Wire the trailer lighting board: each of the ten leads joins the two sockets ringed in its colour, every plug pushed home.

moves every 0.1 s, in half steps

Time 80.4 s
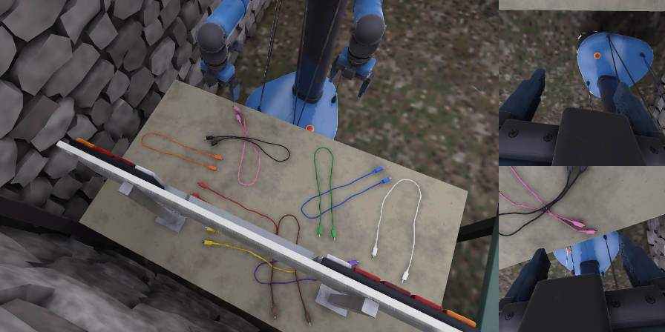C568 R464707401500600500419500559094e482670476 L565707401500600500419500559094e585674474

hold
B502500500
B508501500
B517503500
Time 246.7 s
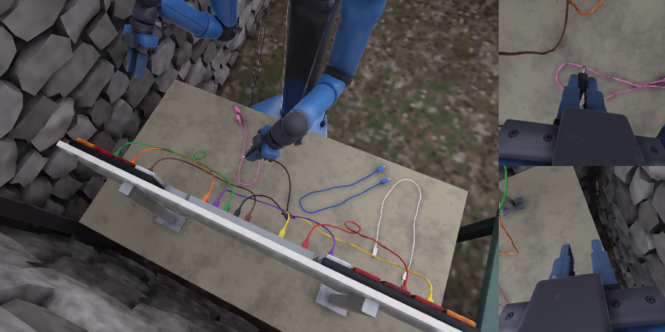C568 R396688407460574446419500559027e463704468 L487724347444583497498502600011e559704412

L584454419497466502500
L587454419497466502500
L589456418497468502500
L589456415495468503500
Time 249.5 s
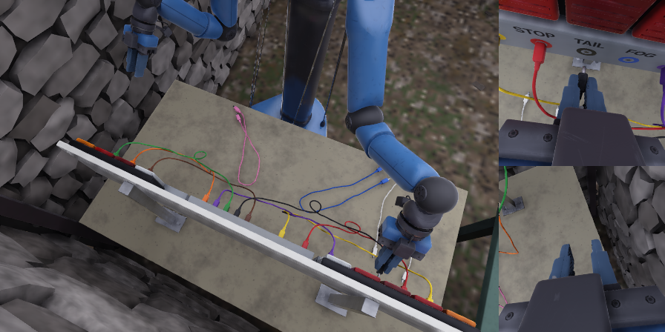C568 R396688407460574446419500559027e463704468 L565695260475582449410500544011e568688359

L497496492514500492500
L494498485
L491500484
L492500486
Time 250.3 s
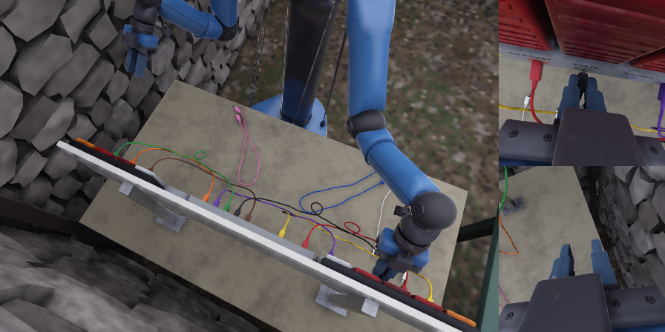C568 R396688407460574446419500559027e463704468 L562695255477584452410500544011e566684353

L493500483
L491500480496500501500
L491500480494500502500
L489500474
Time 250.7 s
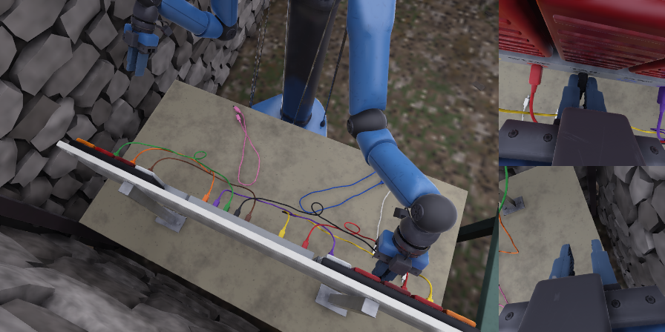C568 R396688408460574446419500559027e463704468 L562695254476585452410500544011e566683351

L489500474
hold
hold
L494500485494500502500
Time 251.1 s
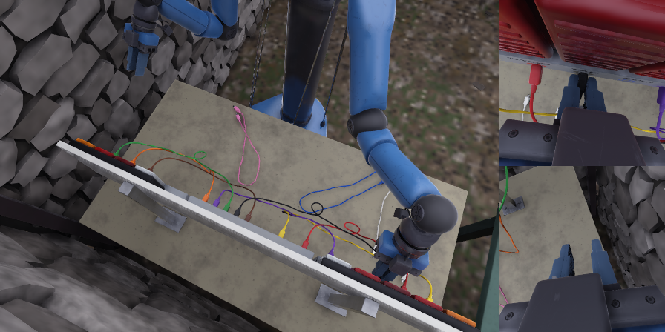C568 R396688408460574446419500559027e463704468 L562695254477585453410500544011e566682351

L498500494496500501500
L499500498
L500500503
L497500500498500501500
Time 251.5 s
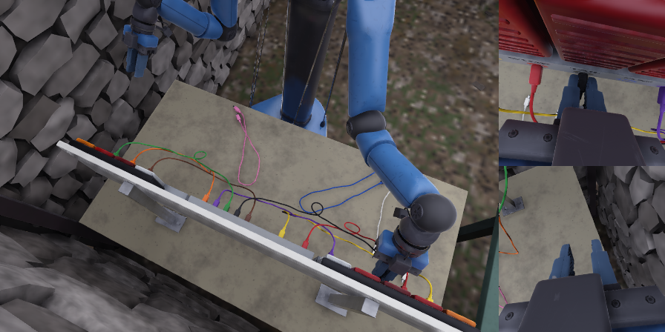C568 R396688407460574446419500559027e463704468 L562695254477585452410500544011e566683352

L497500495500500500510
L497500495500500500508
hold
hold
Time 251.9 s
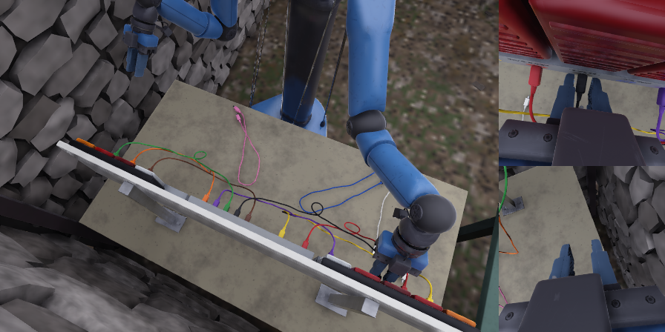C568 R396688407460574446419500559027e463704468 L562695253477585452410500544021e566683351

L500498500
L503482508
L509462516500500500507
L515440528500496500500
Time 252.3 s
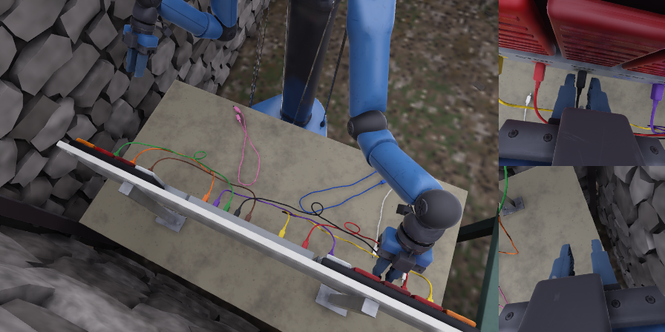C568 R396688407460574446419500559027e463704468 L563691255477585452410500544019e566682351

L519430541500486500500
L523464547503464500500
L527512552506444501500
L529546558507434503500
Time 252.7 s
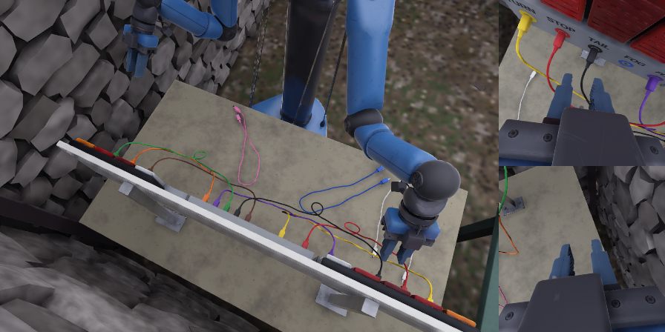C568 R396688407460574446419500559027e463704468 L568686266492586449401499513026e566686355

L533558565507432503500
L536564568507434503500
L537566570507434503500
L538568571506432501500
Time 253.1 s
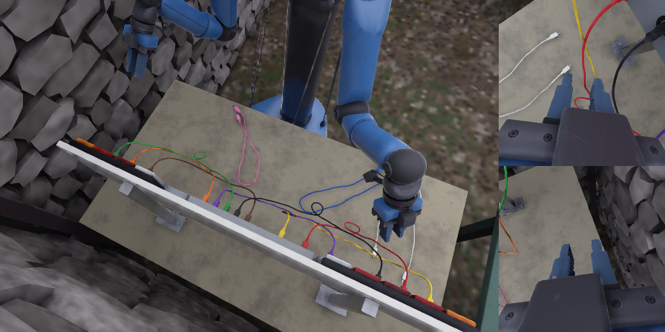C568 R396688407460574446419500559027e463704468 L576700281515588455407497463026e562695370

L537568574506432501500
L537570577504432499500
L538572578504432499500
L537572577503434500500
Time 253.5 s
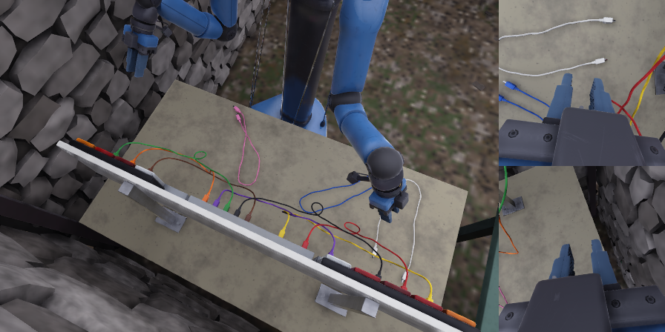C568 R396688407460574446419500559027e463704468 L585715298535589471438499422026e560701384

L535572578502434499500
L536572580502432496500
L538572581502432496500
L536572582500434497500
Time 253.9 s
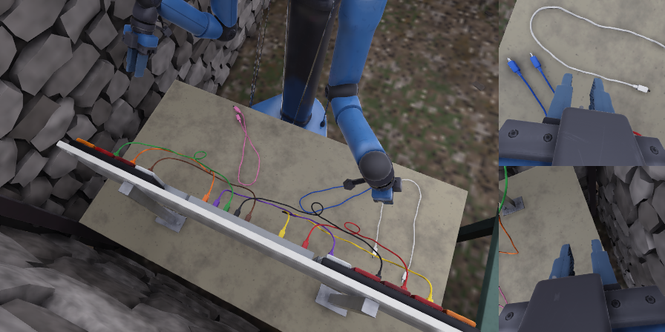C568 R396688407460574446419500559027e463704468 L593732316546589493484501401026e559703395

L535572581500434497500
L532572577499434496500
L528566571501440494500
L521548554500456497500
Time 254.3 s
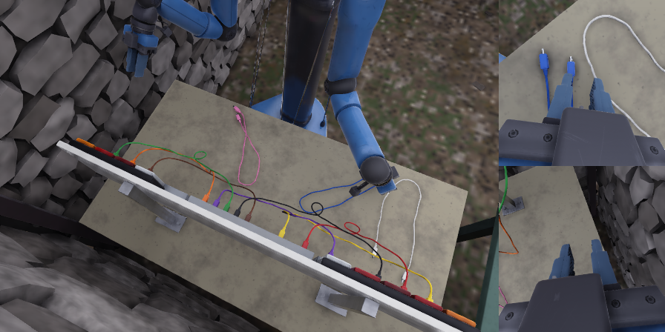C568 R396688407460574446419500559027e463704468 L599747332547587515530501405026e559704401

L513528532500472497500
L505512514499486498500
hold
L500500500500500500500
hold
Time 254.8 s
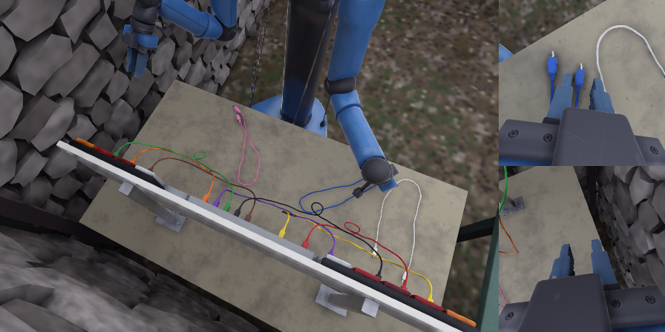C568 R396688407460574446419500559027e463704468 L600749335546587519539500408026e559704402

L500500500
L504508502500498500500
L508518504500494500500
L508528504500494500500
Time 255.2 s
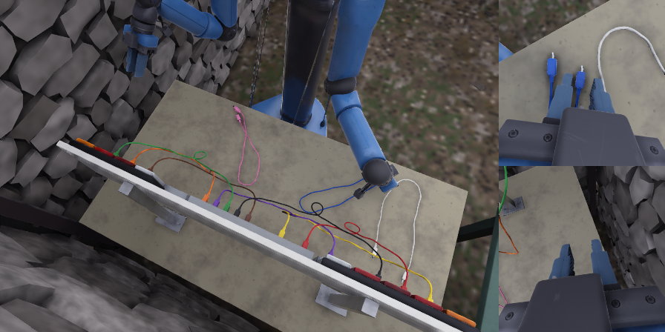C568 R396688407460574446419500559027e463704468 L602752336546587521541500409026e559704402

L505532504500496500500
L502530503
L501522502500498500474
L500512500
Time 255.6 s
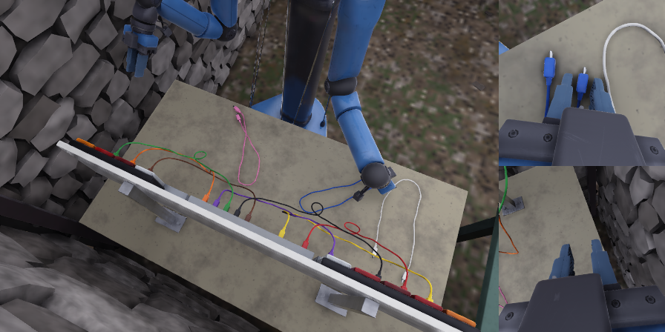C568 R396688407460574446419500559027e463704468 L602758336545586522543500410026e560704402

hold
hold
hold
hold
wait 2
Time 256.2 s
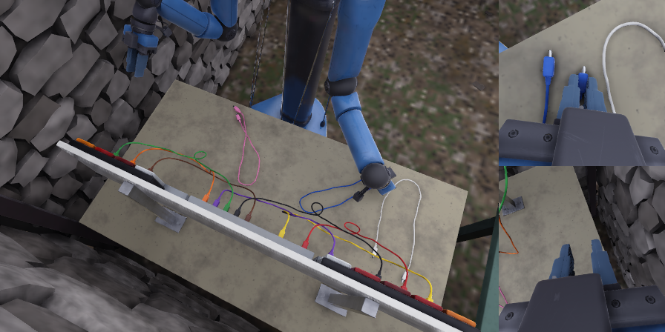C568 R396688407460574446419500559027e463704468 L602758336545586522543500410011e560704402

L489484495500512500500
L473466490501524502500
L451444483501540502500
L432426477502556503500
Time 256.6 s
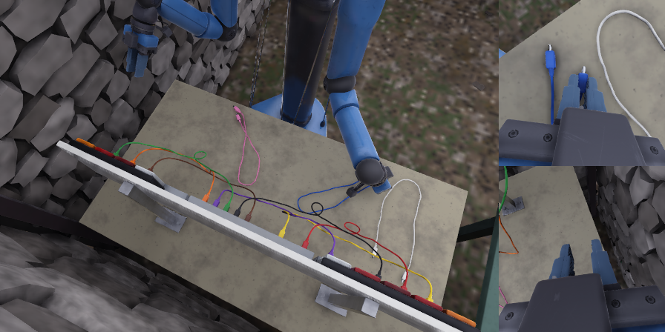C568 R396688407460574446419500559027e463704468 L598753334547587516531501405011e559704405

L418420470501564504500
L409422468501566504500
L403426466502568503500
L399432464502568503500
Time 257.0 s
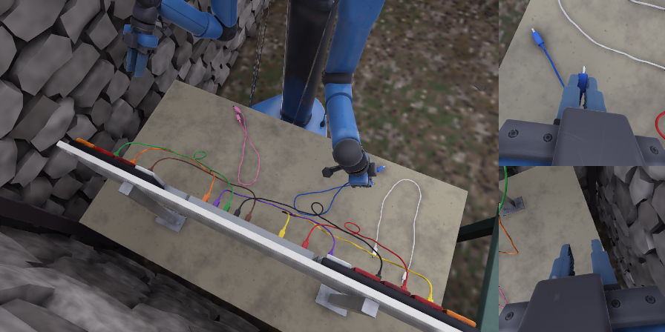C568 R396688407460574446419500559027e463704468 L577734327547588490477502403011e558704409

L396436463501566504500
L391438464501566504500
L390440465501568504500
L390440465500568503500
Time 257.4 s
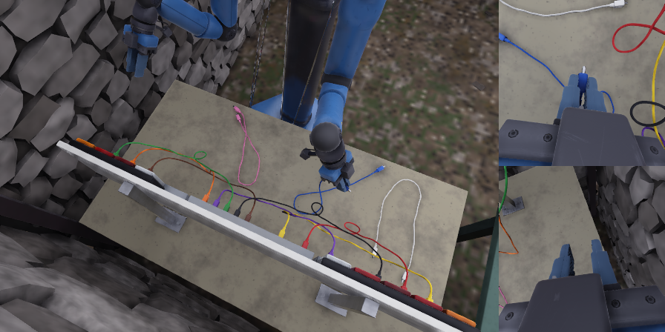C568 R396688407460574446419500559027e463704468 L553720319534589470433501426011e556704404

L387440465498568504500
L387442465497568502500
L386442463497568502500
L385442461497568502500
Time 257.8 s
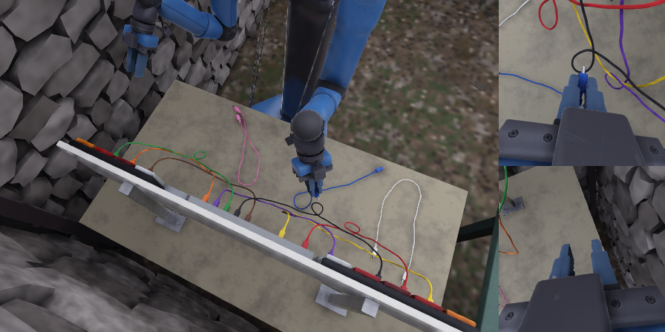C568 R396688407460574446419500559027e463704468 L529707312514588456405499469011e550703395

L385446459496570501500
L388450456496570501500
L396458453496566501500
L408470450496562501500
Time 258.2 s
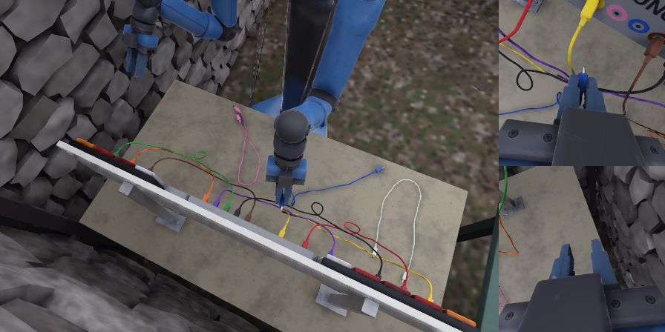C568 R396688407460574446419500559027e463704468 L505697302490587452402499520012e541698382

L436486454497548500500
L463498465498530501500
L483500480498514501500
hold
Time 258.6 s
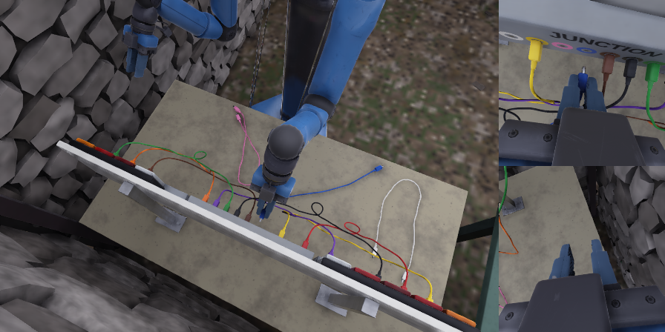C568 R396688407460574446419500559027e463704468 L495695295478586455410500544012e538695375

hold
L503500500
hold
hold
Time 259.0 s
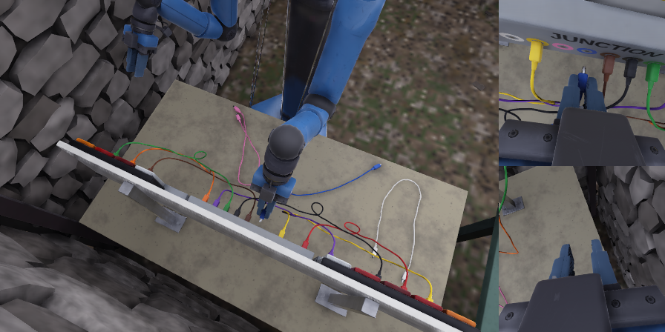C568 R396688407460574446419500559027e463704468 L495695295478586455410500544012e538695375

hold
L495500493
L492498486
L490498482
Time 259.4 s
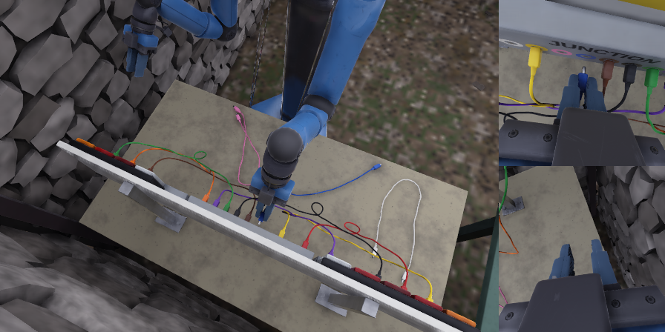C568 R396688407460574446419500559027e463704468 L494695293478586455410500544012e538694374

L493500483
L495500486
L494498487
L494498487
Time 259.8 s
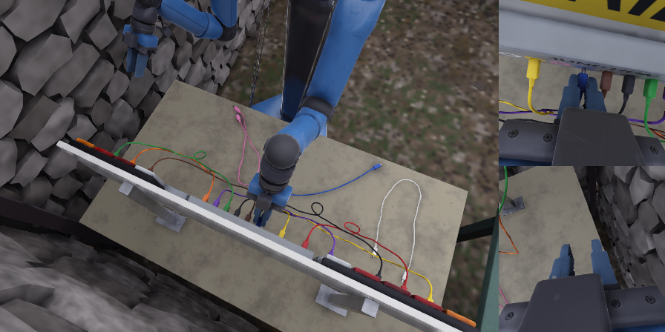C568 R396688407460574446419500559027e463704468 L492695289478587455410500544012e537693371

L492498486
L493500483497500502500
L492500481
L491500480496500501500
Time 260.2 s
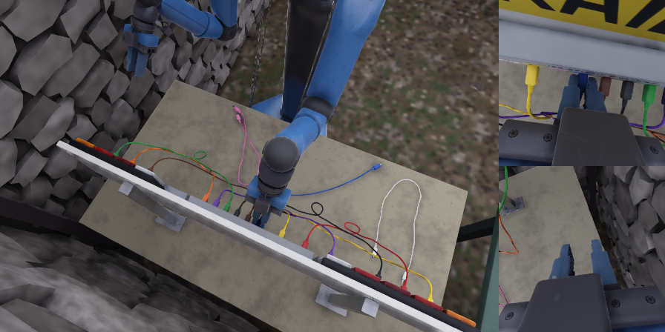C568 R396688408460574446419500559027e463704468 L492695288478587455410500544012e536692370

L488500476494498502500
L489500474
hold
hold
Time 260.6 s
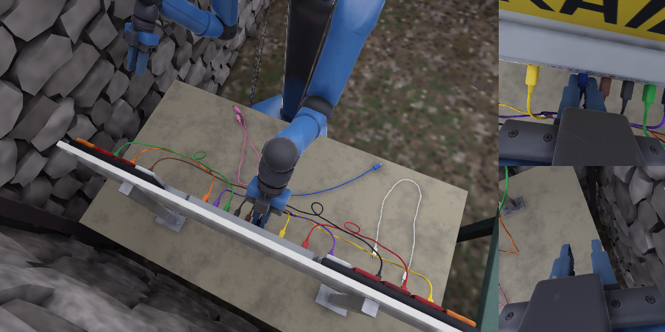C568 R396688408460574446419500559027e464704469 L492695288478587455410500544011e536692369

L494500485497500502500
L498500494498500501500
L499500498498498501500
L501500502
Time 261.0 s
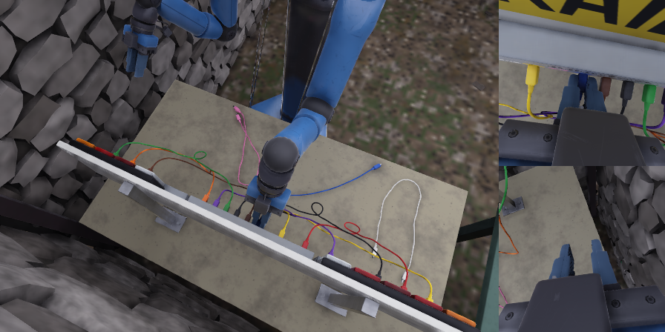C568 R396688407460574446419500559027e463704468 L492695288478587455410500544011e536692370

L499500498
L498500497500500500510
L497500495500500500508
hold
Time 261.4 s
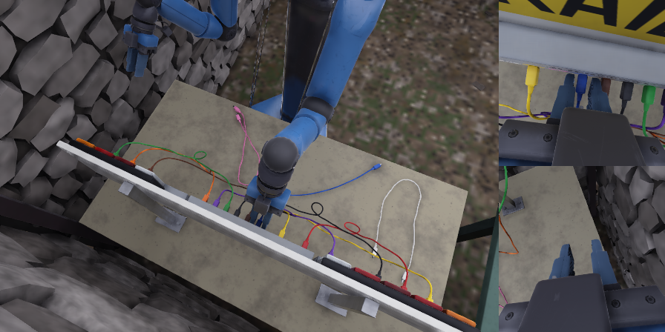C568 R396688407460574446419500559027e463704468 L491695288478587455410500544020e536692370

hold
L501498502
L503484508
L509472516498502501507
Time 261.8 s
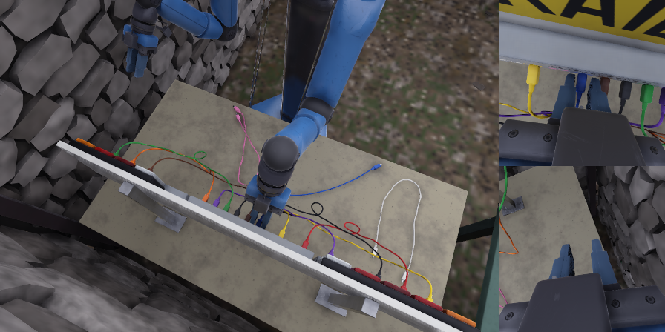C568 R396688407460574446419500559027e463704468 L492693288478586455410500544019e536692370

L525464536493508505500
L546466555487514509500
L560482565481518511500
L565498564481520511500
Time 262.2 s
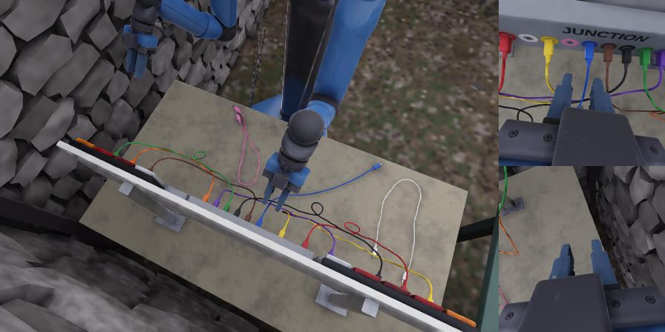C568 R396688407460574446419500559027e463704468 L500688298469581450415499552026e543698378

L549504549484516509500
L529502531489510505500
L512502514
hold
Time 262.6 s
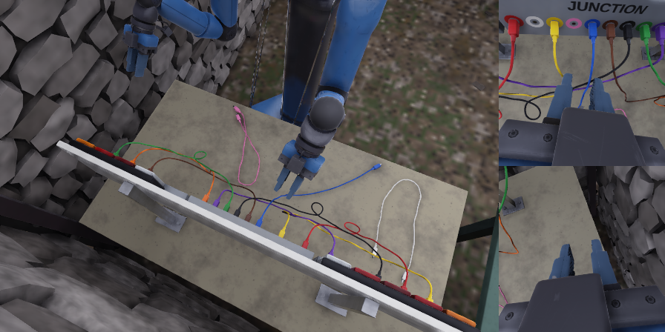C568 R396688407460574446419500559027e463704468 L508688306461574446419500559026e551702390

hold
hold
hold
hold
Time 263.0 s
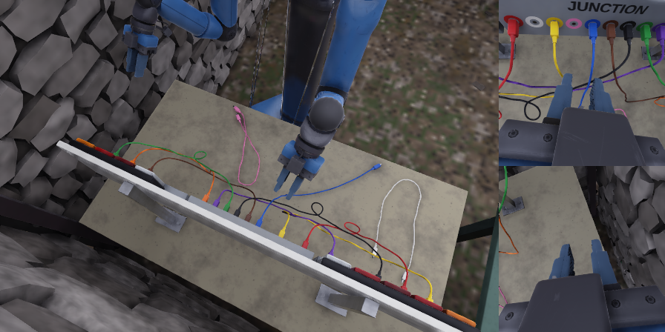C568 R396688407460574446419500559027e463704468 L508688306461575446419500559026e550702390

L501500502
hold
L501500502
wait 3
R500496500 L500496500
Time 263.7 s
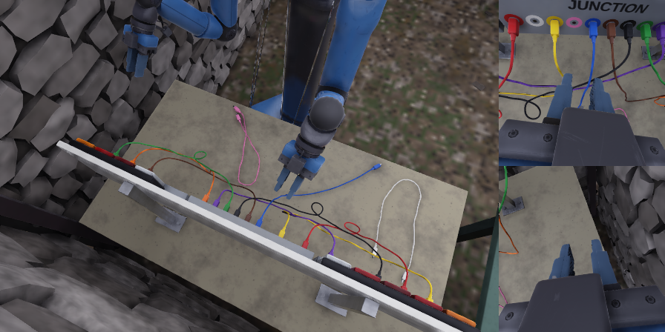C568 R396688407460574446419500559027e463704468 L508688306461575446419500559026e551702390

R500484500e499484498 L500484500e501486502
R500468500e500466500 L500468500e502468503
R500454500e499456498 L502454499e500458500
R501448502e491456494 L501448502e498456494
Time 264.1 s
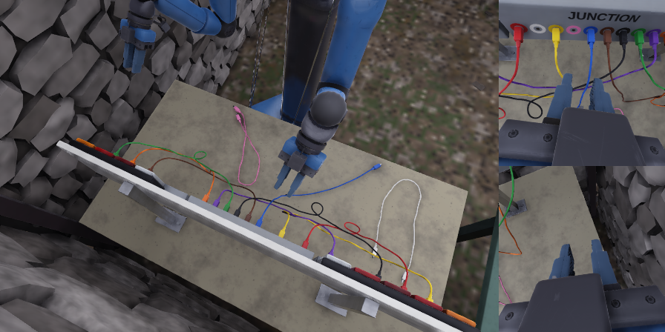C568 R396682407460574446419500559027e463698468 L508682306461575446419500559026e550696389

R501450502e492458496 L500450500e498458494
R500456500e496460498 L500456500e499460498
R500460500e500460500 L500460500e501460502
R500460500e500460500 L500460500e501460502
